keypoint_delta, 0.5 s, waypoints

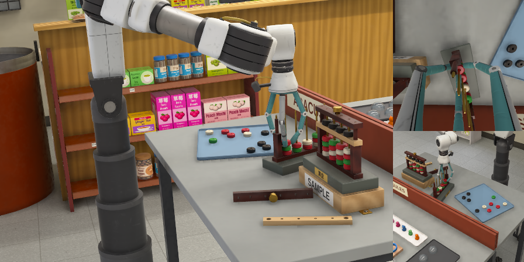R 212 539 1700, 0 100 -1, 25 1 97, 22, tips 0 -16 199, 16 10 199, -16 10 199. Base. Camera 1468, -2 28 96, 100 8 0

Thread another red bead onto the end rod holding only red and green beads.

R500479500498501489504501513t500492500i506503500m493504500 B500500500
